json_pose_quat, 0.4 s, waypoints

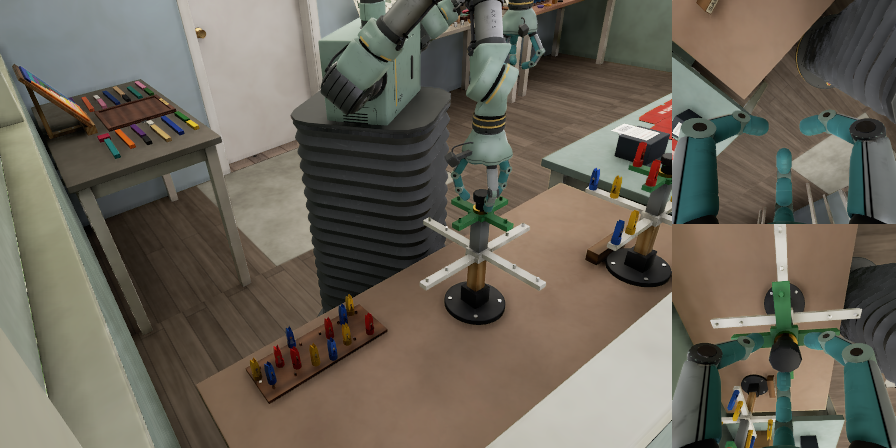R 377 -310 298, 0 0 -100, -45 89 0, 53, tips 0 -35 146, 30 17 147, -30 17 147. L 350 178 414, 0 0 -100, -70 -71 0, 38, tips 0 27 132, 23 -13 132, -23 -13 132. Base. Camera 528 -1191 829, -41 72 -55, 90 43 -10
{"right": {"position": [0.377, -0.310, 0.298], "rotation": [0.000, 0.231, -0.973, 0.001], "gripper": 0.053, "thumb": [0.000, -0.035, 0.146], "index": [0.030, 0.017, 0.147], "middle": [-0.030, 0.017, 0.147]}, "left": {"position": [0.350, 0.178, 0.414], "rotation": [0.001, 0.926, -0.378, 0.000], "gripper": 0.038, "thumb": [0.000, 0.027, 0.132], "index": [0.023, -0.013, 0.132], "middle": [-0.023, -0.013, 0.132]}, "base": [0.000, 0.000, 0.000]}

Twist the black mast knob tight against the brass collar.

{"right": {"position": [0.377, -0.310, 0.297], "rotation": [0.001, 0.195, -0.981, 0.001], "gripper": 0.044, "thumb": [0.000, -0.031, 0.146], "index": [0.026, 0.015, 0.147], "middle": [-0.026, 0.015, 0.147]}, "left": {"thumb": [0.000, 0.028, 0.132]}}
